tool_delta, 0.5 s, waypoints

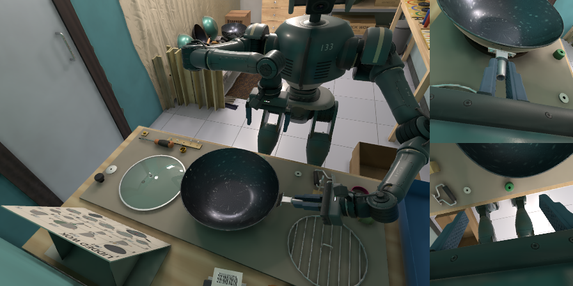R 124 503 592, 0 100 0, -92 0 40, 110. L 192 640 379, -82 42 38, 41 -2 91, 14. Base. Camera 748, -7 69 72, 100 10 0

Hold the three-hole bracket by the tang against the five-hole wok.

R500500500 L499500507501500501486 B500500500
